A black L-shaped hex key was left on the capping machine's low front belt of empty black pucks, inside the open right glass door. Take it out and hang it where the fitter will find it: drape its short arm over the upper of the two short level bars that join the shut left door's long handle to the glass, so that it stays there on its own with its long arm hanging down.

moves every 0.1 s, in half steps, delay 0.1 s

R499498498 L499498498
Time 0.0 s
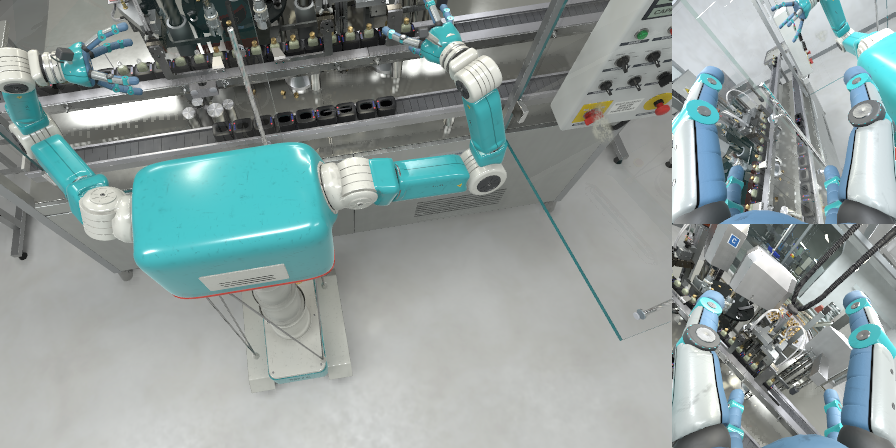C566 R536701455452512587588507547126t500427623i572500623m500572623r428500623e577764399 L387696429593522529534476409126t500573623i573500623m500427623r427500623e308750422

R499502498 L499502498
R499510498e499516509 L500510500e493510492
R502522499e497528516 L502522499e488520489
R502532499e497538516 L500534500e488532489
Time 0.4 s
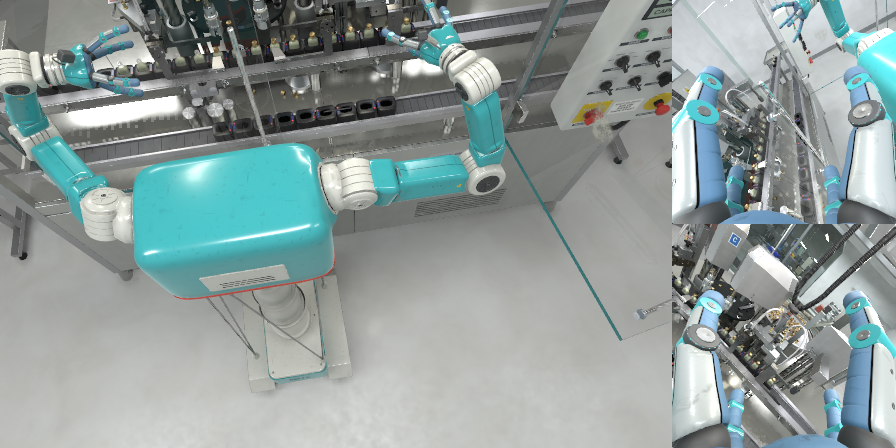C566 R535703455452512587588507547126t500427623i572500623m500572623r428500623e577765400 L387698429593522529534476409126t500573623i573500623m500427623r427500623e307751421

R500542500e495548512 L499542498e491542490
R499550498e495554510 L499548498e491548490
R499548498e496552508 L499546498e491546492
R499544498e496548508 L501546497e494546494
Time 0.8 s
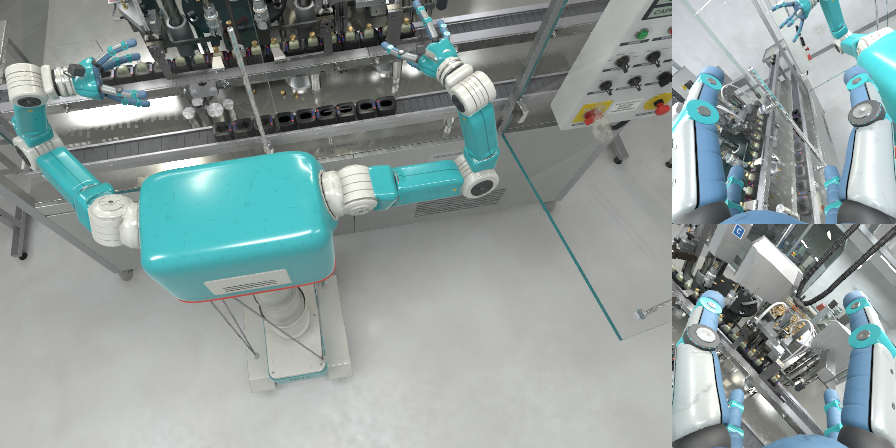C566 R536713455452513587588507547126t500427623i572500623m500572623r428500623e576775402 L387708430593522529534476409126t500573623i573500623m500427623r427500623e305760419

R500538500e498542507 L502538499e494540495
R500536500e498540507 L500536500e495538497
R501534497e500538506 L499534498e497536497
R501538497e498542507 L499540498e494540495
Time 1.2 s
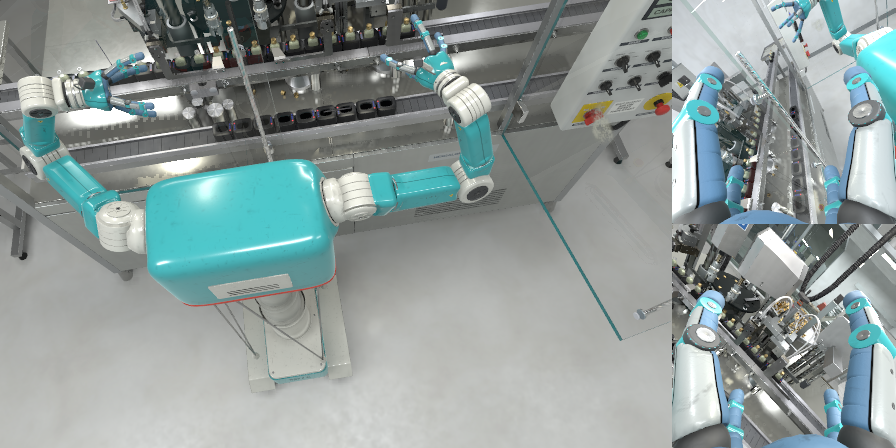C566 R536722456452512587588507547126t500427623i572500623m500572623r428500623e576785404 L387718430593522529534476409126t500573623i573500623m500427623r427500623e304769418

R499540498e498544507 L500542500e494542495
R500540500e498544507 L500540500e497540499
R500540500e498542507 L501538497e497540499
R500540500e498542507 L501538497e495538497
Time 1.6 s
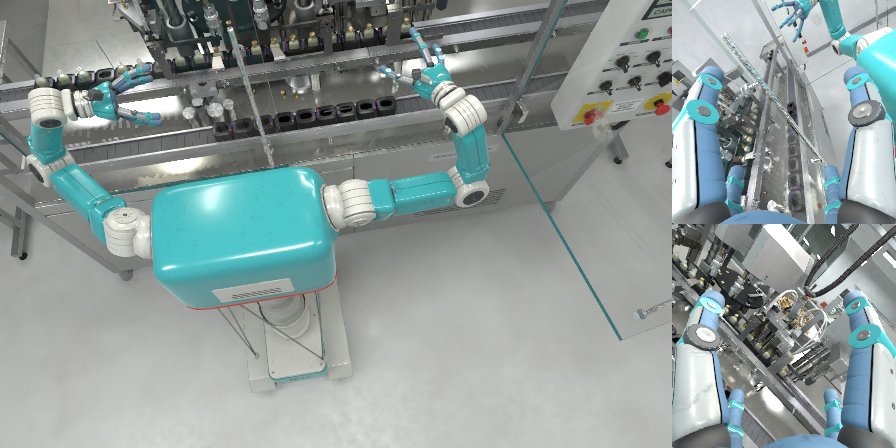C566 R536731456452512587588507547126t500427623i572500623m500572623r428500623e575794405 L387727430593522529534476409126t500573623i573500623m500427623r427500623e303777417

R499540498e498544507 L499542498e494542495
R499538498e498542507 L499540498e494540495
R501534497e498538507 L499534498e495534497
R501524497e500528508 L501524497e496524499
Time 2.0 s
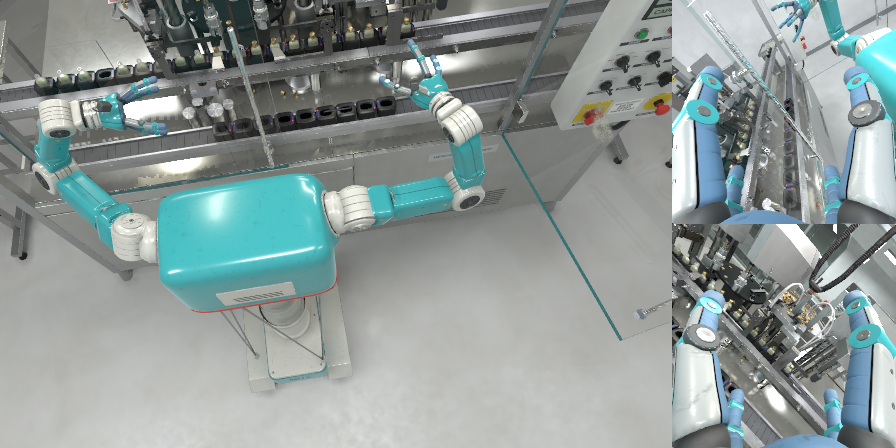C566 R535740456452513587588507547126t500427623i572500623m500572623r428500623e575803407 L387736430593522529534476409126t500573623i573500623m500427623r427500623e301786416

R501512497e500516508 L501512497
hold
R499498498
hold
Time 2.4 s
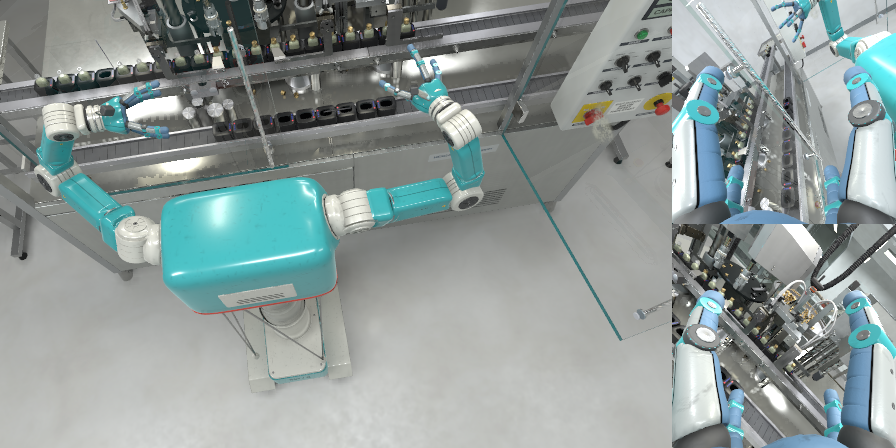C566 R536743455452512587588507547126t500427623i572500623m500572623r428500623e575807408 L387738429593522529534476409126t500573623i573500623m500427623r427500623e301789416

L500500500
hold
Ri501500499r499500499
Ri507500497r493500497
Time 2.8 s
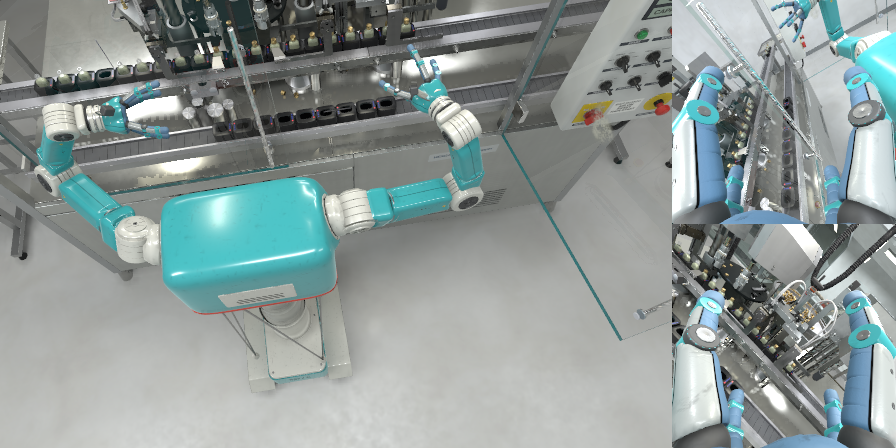C566 R536743456452512587588507547126t500427623i572500623m500572623r428500623e575807408 L387739430593522529534476409126t500573623i573500623m500427623r427500623e301789416

Ri512500494r488500494
Ri519500489r481500489
hold
Ri511500492r489500492
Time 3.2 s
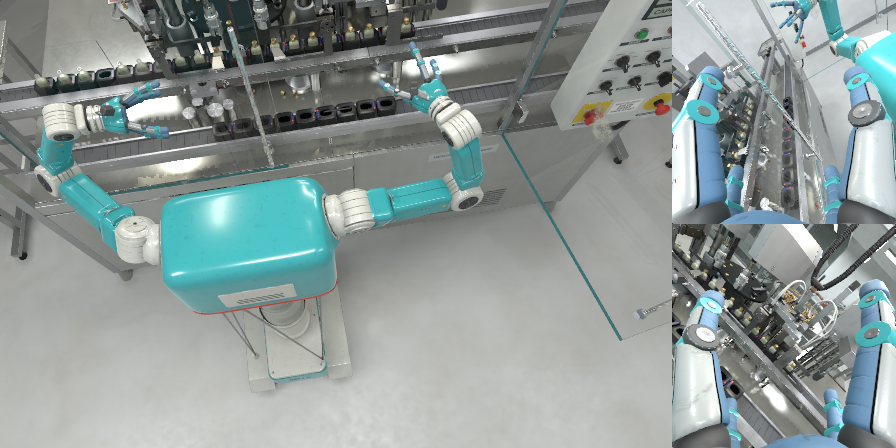C566 R536743455452512587588507547126t500427623i587500616m500572623r413500616e575807408 L387739430593522529534476409126t500573623i573500623m500427623r427500623e301789416

Ri507500494r493500494
hold
hold
Lt500496502i498500501m500502501r502500501
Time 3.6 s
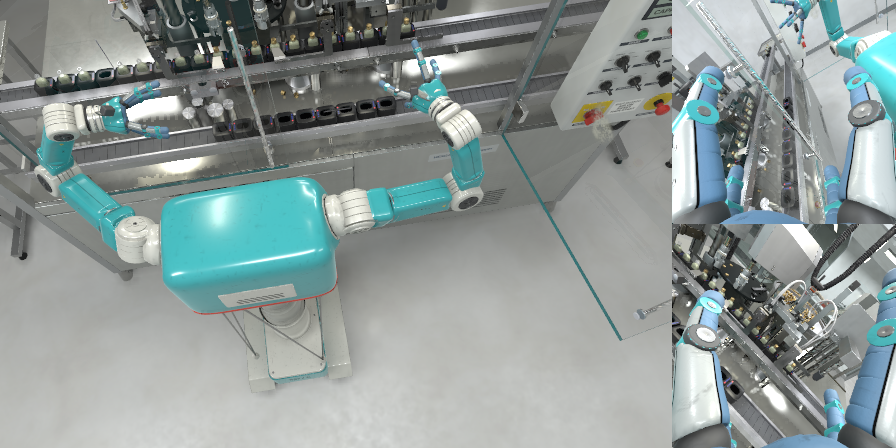C566 R536743455452512587588507547126t500427623i595500609m500572623r405500609e575807408 L387739430593522529534476409126t500573623i573500623m500427623r427500623e301789416

Lt500474508i490500504m500510504r510500504
Lt500447507i471500508m500529508r529500508
Lt500426495i452500507m500548507r548500507
Lt500429480i454500504m500546504r546500504
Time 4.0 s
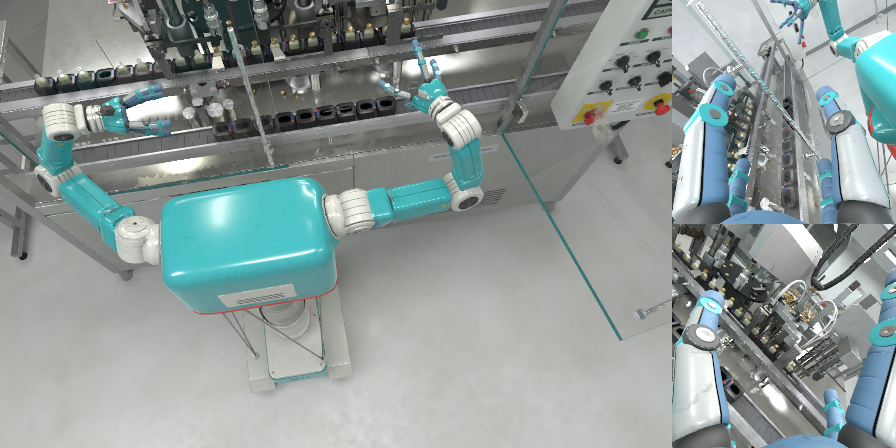C566 R536743455452512587588507547126t500427623i596500608m500572623r404500608e575807408 L387739430593522529534476409080t500537632i557500629m500443629r443500629e301789416

Lt500454480i468500500m500532500r532500500
Lt500479487
Lt500493495i497500499m500501500r503500499
Lt500499499i497500495m500507494r503500495
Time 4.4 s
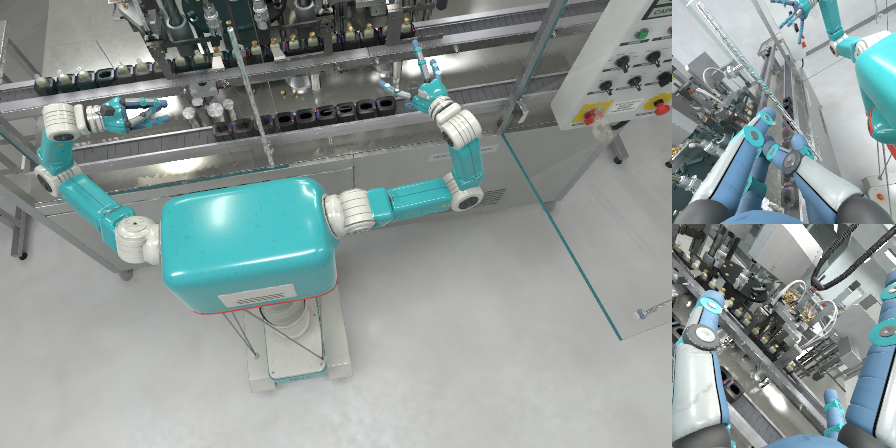C566 R536743455452512587588507547126t500427623i596500608m500572623r404500608e575807408 L387739430593522529534476409000t500482615i519500631m500477632r481500631e301789416

Lt500505503i496500482m500509482r504500482
Lt500513507i497500467m500509466r503500467
Lt500515508i504500466m500502464r496500466
Lt500516508i508500478m500506470r492500478
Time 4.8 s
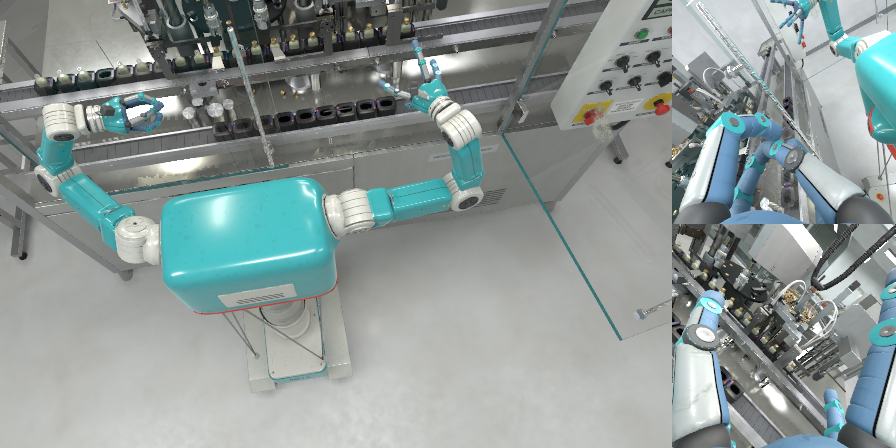C566 R536743455452512587588507547126t500427623i596500608m500572623r404500608e575807408 L387739430593522529534476409000t500485615i512500607m500477617r488500607e301789416

Lt500511505i506500490m500500483r494500490
Lt500504501i504500497r496500497
Lt500502500
R498502501501498496500t500508500m500493500 Lt500501500i501500499r499500499
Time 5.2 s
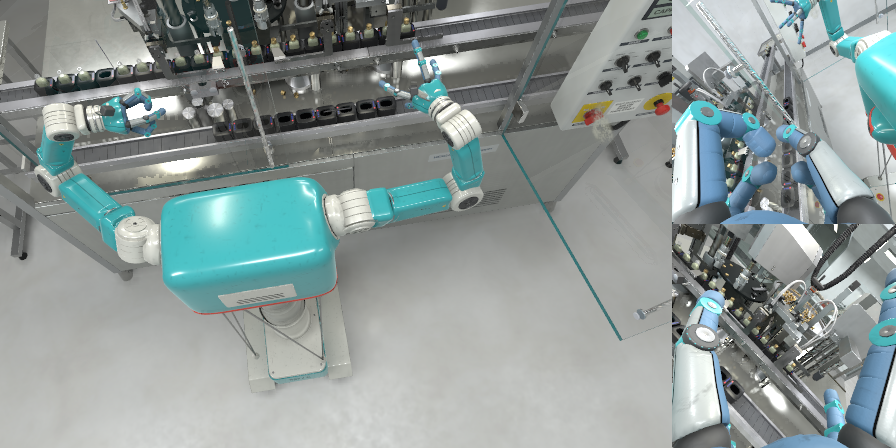C566 R536743455452512587588507547126t500427623i596500608m500572623r404500608e575807408 L387739430593522529534476409005t500499623i519500592m500481591r481500592e301789416

R493508504501496489500t500512500m500488500
R488516510500494481500t500511500m500489500
R484526516500492473500t500509499m500490499
R481530519500490466500t500507500m500490500
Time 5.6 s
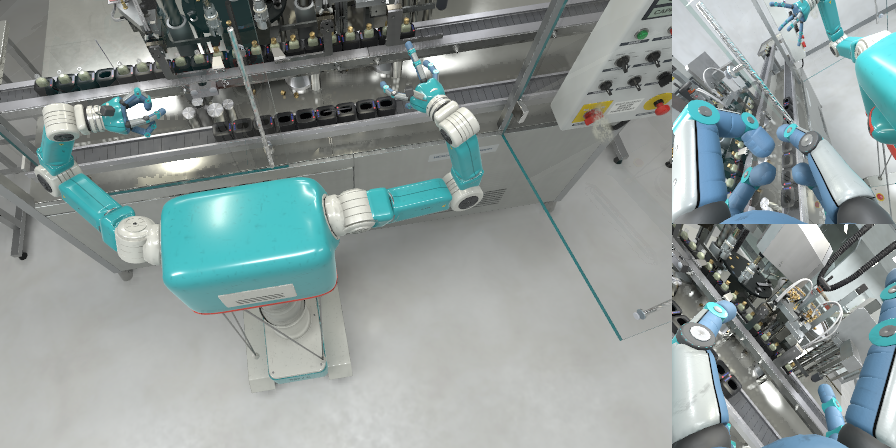C566 R534746457451517585586498550108t500439623i596500608m500561624r404500608e575807409 L387739430593522529534476409006t500500623i519500591m500480591r481500591e301789416

R479532519501490464500t500505500m500489500
R479532519501490464500t500505500m500488500
R481530519500490466500t500506500m500489499
R481530519500490466500t500507500m500489495
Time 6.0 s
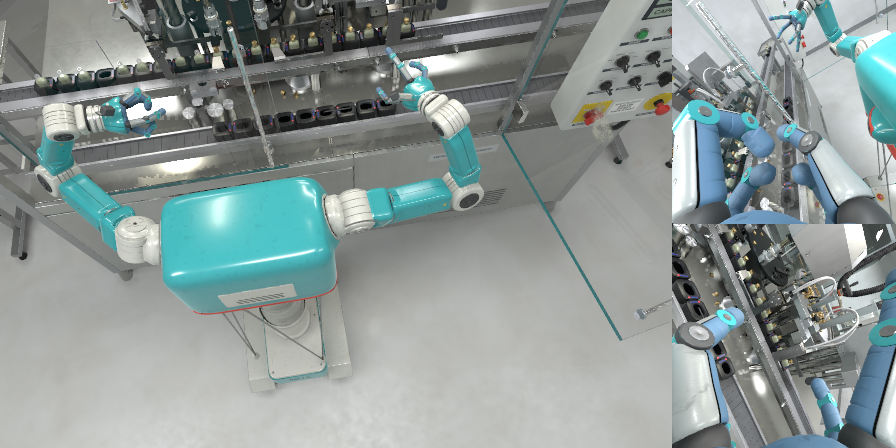C566 R529754462451530582579475556088t500446623i596500608m500548623r404500608e575807409 L387739430593522529534476409006t500500623i519500591m500480591r481500591e301789416

R479532519502490466500t500508500m500488492
R479532519502490466500t500508499m500487489
R480530517499490465500t500508497m500488492
R480530517499490465500t500508494m500489495
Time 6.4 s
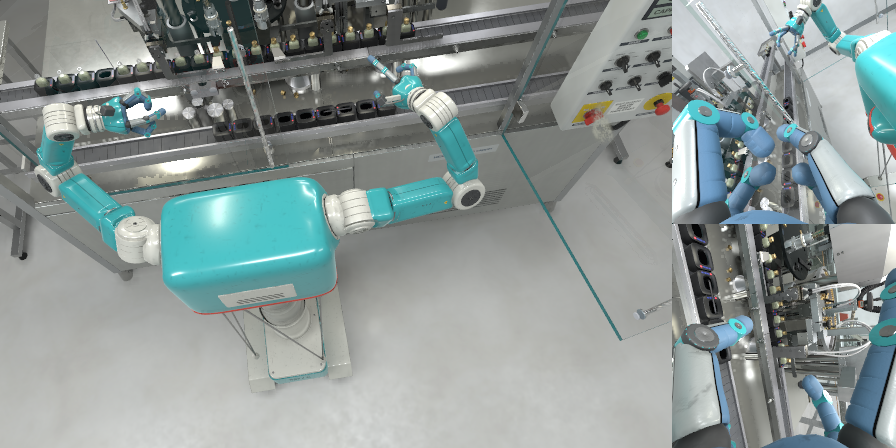C566 R525761466454542578565456562063t500456623i596500608m500532614r404500608e575805409 L387739430593522529534476409006t500500623i519500591m500480591r481500591e301789416

R479530519502490466500t500510492m500490499
R479530519502490466500t500512491m500487500
R478530517500490466500t500511494m500495500
R478530517500490466500t500508496m500494499
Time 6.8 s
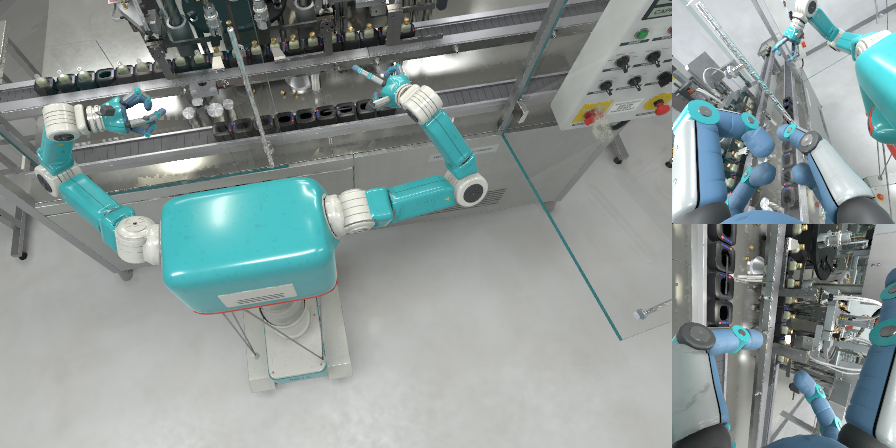C566 R520769471462553575547441566037t500469613i596500608m500520612r404500608e576800409 L387739430593522529534476409006t500500623i519500591m500480591r481500591e301789416

R479532519502490466500t500506498m500496499
R481532519502490466500t500505500
R478530517500490466500t500505500m500498500
R478530517500490466500t500506500
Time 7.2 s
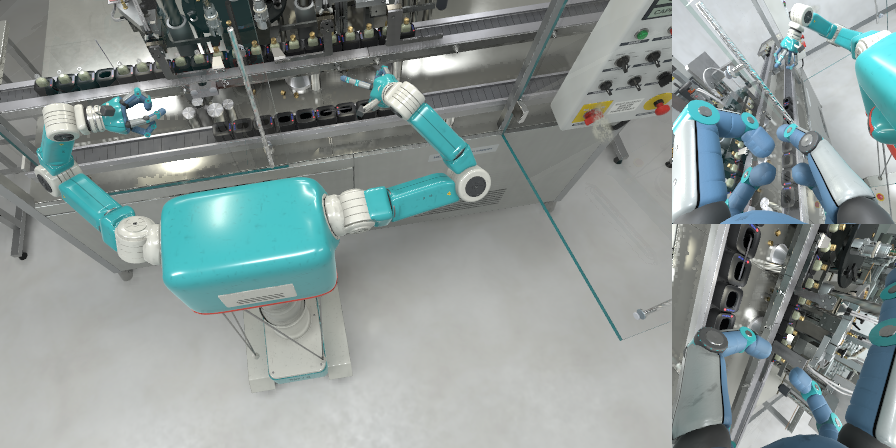C566 R516777475471562573525431568025t500477611i596500608m500516611r404500608e576794408 L387739430593522529534476409006t500500623i519500591m500480591r481500591e301789416

R479530519502490466500t500505500
R477532520500490466500t500505500
R474536519497490470500t500500499i500500501m500498499r500500501
R474538519494492473500t500502498i497500503m500494497r503500503
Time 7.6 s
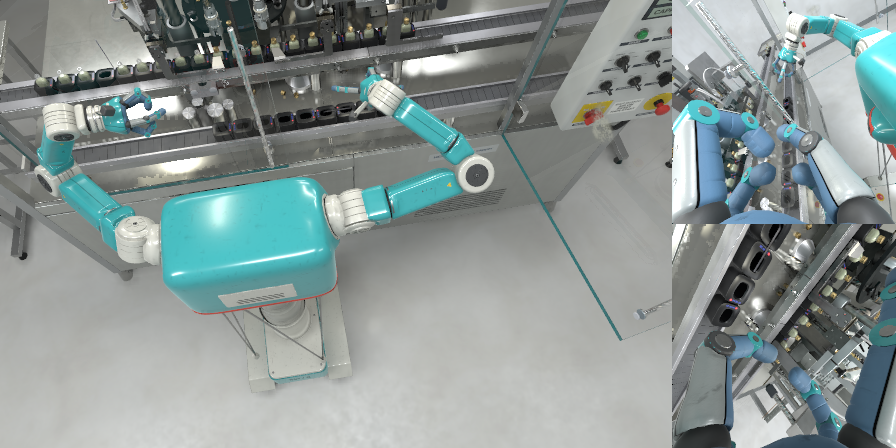C566 R511784479483568571501428569019t500483611i596500608m500515611r404500608e576782408 L387739430593522529534476409006t500500623i519500591m500480591r481500591e301789416

R476540518488494481500t500501500i500500501m500501500r500500501
R478540517486496488500m500502501e441350466
R473548521481498491500e417364495
R463564528471498494500e398384536
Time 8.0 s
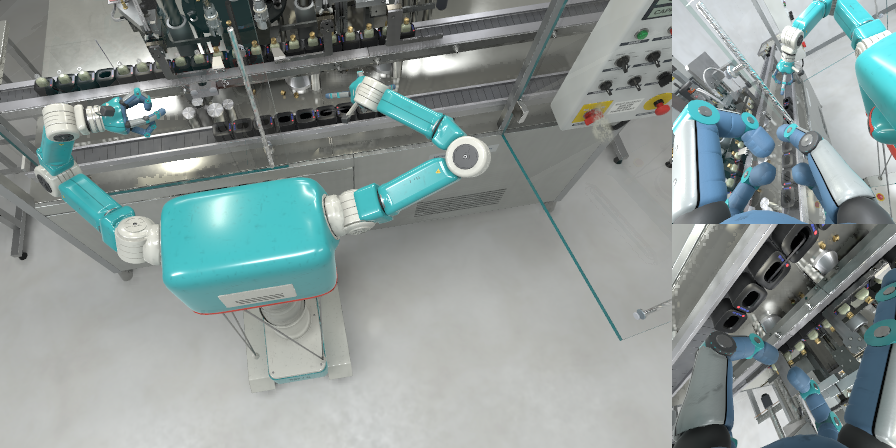C566 R506794483490576564489435575017t500484611i595500610m500515611r405500610e568753402 L387739429593522529534476409006t500500623i519500591m500480591r481500591e301789416

R456570535467500494500i501500499r499500499e395418566
R454574533465500494500e415468590
R456576533465500494500e437508599
R460576532465500496500e448534600
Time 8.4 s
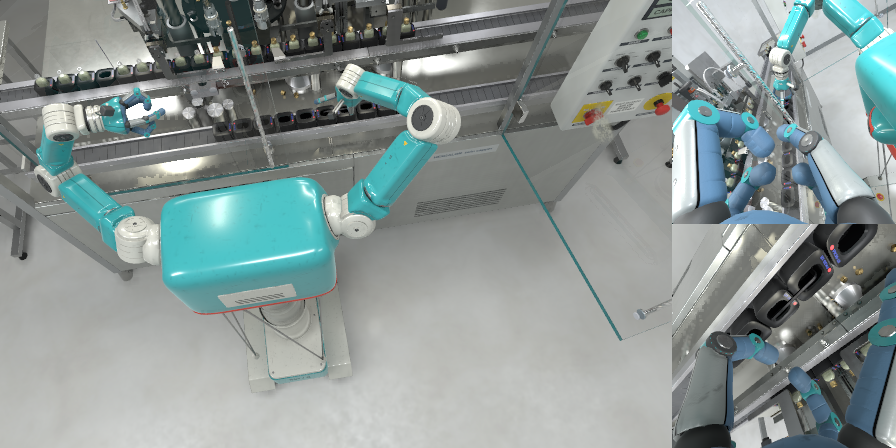C566 R496810490494590542486457589018t500484611i596500608m500515611r404500608e547735415 L387739430593522529534476409006t500500623i519500591m500480591r481500591e301789416

R464566526470500497500e467552588
R472548517478498496500e490564568
R486526509487500498500e502550541
R497510503e503524518
